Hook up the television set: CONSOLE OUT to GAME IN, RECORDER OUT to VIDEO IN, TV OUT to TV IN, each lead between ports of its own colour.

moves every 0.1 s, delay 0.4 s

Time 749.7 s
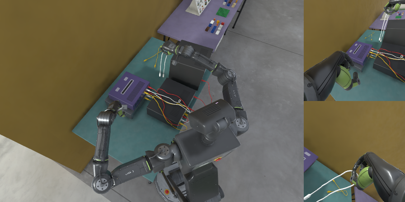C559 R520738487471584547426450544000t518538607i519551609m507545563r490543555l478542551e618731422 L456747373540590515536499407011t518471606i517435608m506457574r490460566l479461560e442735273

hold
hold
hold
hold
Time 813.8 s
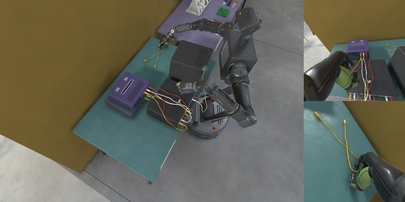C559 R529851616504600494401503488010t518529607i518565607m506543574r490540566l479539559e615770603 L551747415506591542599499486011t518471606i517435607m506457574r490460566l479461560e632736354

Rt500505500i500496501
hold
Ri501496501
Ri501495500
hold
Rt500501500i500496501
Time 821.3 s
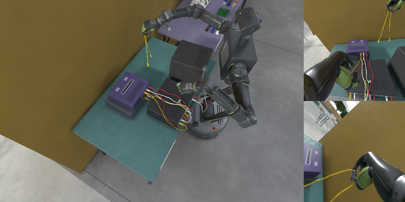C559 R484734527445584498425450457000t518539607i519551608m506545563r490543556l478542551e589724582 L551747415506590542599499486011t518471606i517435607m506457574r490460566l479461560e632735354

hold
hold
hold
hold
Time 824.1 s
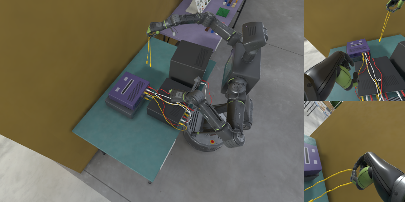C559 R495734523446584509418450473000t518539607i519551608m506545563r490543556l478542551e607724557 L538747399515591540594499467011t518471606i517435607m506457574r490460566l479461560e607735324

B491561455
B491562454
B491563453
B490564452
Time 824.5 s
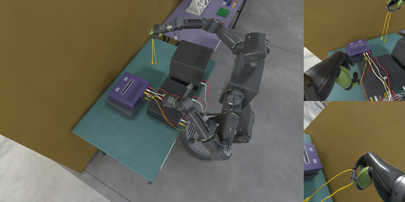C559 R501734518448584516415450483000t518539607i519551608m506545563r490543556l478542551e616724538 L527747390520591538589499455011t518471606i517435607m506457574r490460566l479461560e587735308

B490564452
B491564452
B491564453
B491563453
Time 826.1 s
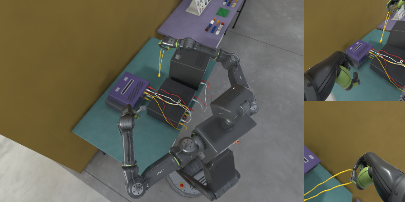C559 R518734492464584541419450530000t518539607i519551608m506545563r490543556l478542551e627724449 L474747369536590522553499415011t518471606i517435608m506457574r490460566l479461560e481736268

B495529478
B496525481
B496521484
B497516488
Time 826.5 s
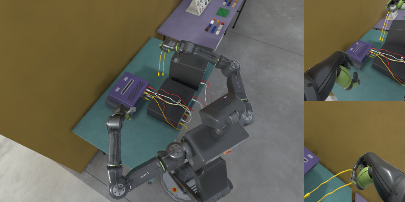C559 R519734487468584545422450538000t518539607i519551608m506545563r490543556l478542551e623724431 L463748368539590518544499410011t518471606i517435608m506457574r490460566l479461560e457736267

B498512491
B499508495
hold
hold
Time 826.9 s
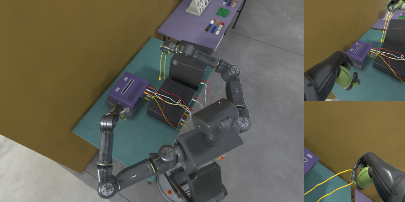C559 R520734484470584546424450542000t518539607i519551608m506545563r490543556l478542551e621724423 L458747368539590516539499408011t518471606i517435607m506457574r490460566l479461560e447736268

hold
hold
hold
hold
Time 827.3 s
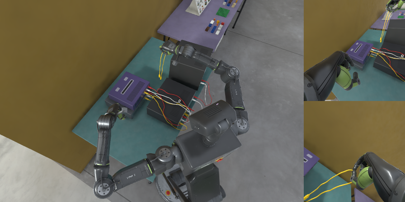C559 R519734483471584546425450542000t518539607i519551608m506545563r490543556l478542551e620724421 L456747368540590516539499408011t518471606i517435607m506457574r490460566l479461560e445736268

hold
hold
hold
hold
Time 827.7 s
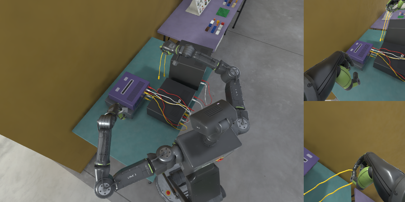C559 R520734483471584546424450542000t518539607i519551608m506545563r490543556l478542551e620724421 L457747368540590516539499408011t518471606i517435607m506457574r490460566l479461560e445735268

hold
hold
hold
hold
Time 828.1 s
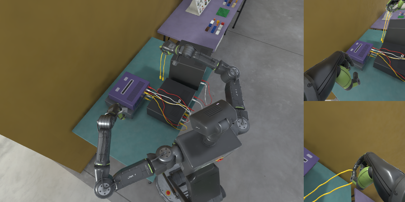C559 R520734483471584546424450542000t518539607i519551608m506545563r490543556l478542551e620724421 L456747368540590516539499408011t518471606i517435607m506457574r490460566l479461560e445735268

hold
hold
hold
hold
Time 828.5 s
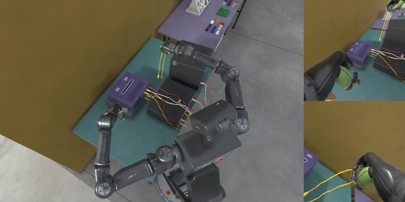C559 R520734483471584546425450542000t518539607i519551608m506545563r490543556l478542551e620724421 L456747368540590516539499408011t518471606i517435607m506457574r490460566l479461560e445735268

hold
hold
hold
hold
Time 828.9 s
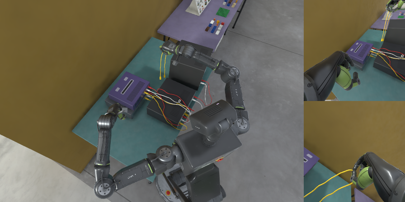C559 R520734483471584546425450542000t518539607i519551608m506545563r490543556l478542551e620724421 L456747368540590516539499408011t518471606i517435607m506457574r490460566l479461560e445735268

hold
hold
hold
hold
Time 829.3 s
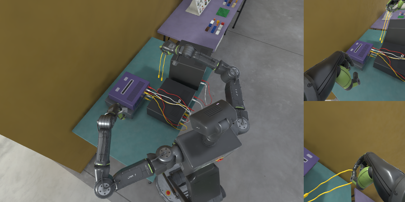C559 R520734483471584546425450542000t518539607i519551608m506545563r490543556l478542551e620724421 L456747368540590516539499408011t518471606i517435607m506457574r490460566l479461560e445735268

hold
hold
hold
hold
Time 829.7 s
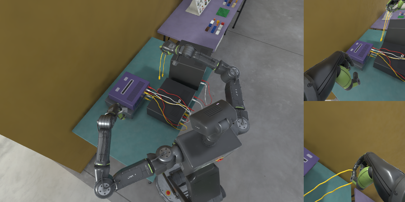C559 R520734483471584546424450542000t518539607i519551608m506545563r490543556l478542551e620724421 L456747368540590516539499408011t518471606i517435608m506457574r490460566l479461560e445735268

hold
hold
hold
hold
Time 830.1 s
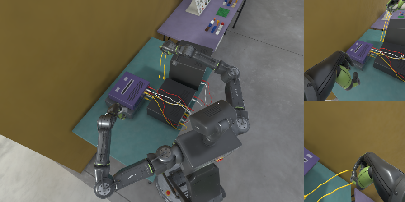C559 R520734483471584546425450542000t518539607i519551608m506545563r490543556l478542551e620724421 L456747368540590516539499408011t518471606i517435607m506457574r490460566l479461560e445735268

hold
hold
hold
hold
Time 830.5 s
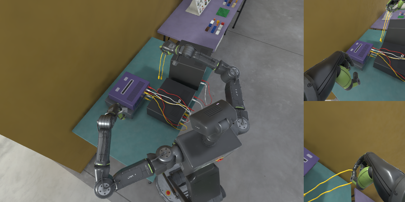C559 R520734483471584546425450542000t518539607i519551608m506545563r490543556l478542551e620724421 L456747368540590516539499408011t518471606i517435607m506457574r490460566l479461560e445735268

hold
hold
hold
hold
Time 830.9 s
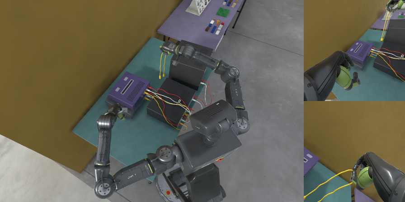C559 R520734483471584546425450542000t518539607i519551608m506545563r490543556l478542551e620724421 L456747368540590516539499408011t518471606i517435607m506457574r490460566l479461560e445735268

hold
hold
hold
hold
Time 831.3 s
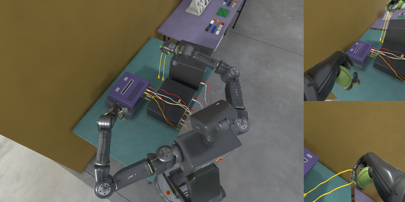C559 R520734483471584546425450542000t518539607i519551608m506545563r490543556l478542551e620724421 L456747368540590516539499408011t518471606i517435607m506457574r490460566l479461560e445735268

hold
hold
hold
hold
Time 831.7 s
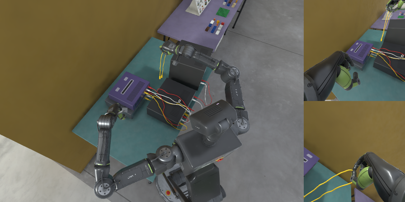C559 R520734483471584546425450542000t518539607i519551608m506545563r490543556l478542551e620724421 L456747368540590516539499408011t518471606i517435607m506457574r490460566l479461560e445735268

hold
hold
hold
hold
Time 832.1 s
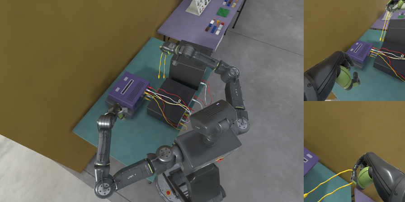C559 R520734483471584546425450542000t518539607i519551608m506545563r490543556l478542551e620724421 L456747368540590516539499408011t518471606i517435607m506457574r490460566l479461560e445735268

hold
hold
hold
hold
